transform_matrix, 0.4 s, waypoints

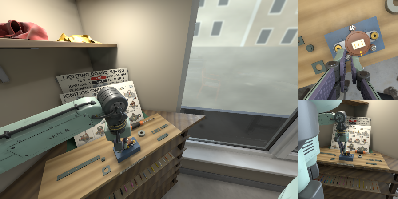R 547 -83 103, 17 -4 -99, -24 -97 0, 9. Base. Camera 236 -45 483, 77 -43 -47, -48 -87 0
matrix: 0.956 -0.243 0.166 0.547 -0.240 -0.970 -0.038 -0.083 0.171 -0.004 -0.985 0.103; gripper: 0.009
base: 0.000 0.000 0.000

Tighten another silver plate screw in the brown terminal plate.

matrix: 0.542 -0.835 0.093 0.551 -0.823 -0.550 -0.144 -0.076 0.172 0.001 -0.985 0.103; gripper: 0.008
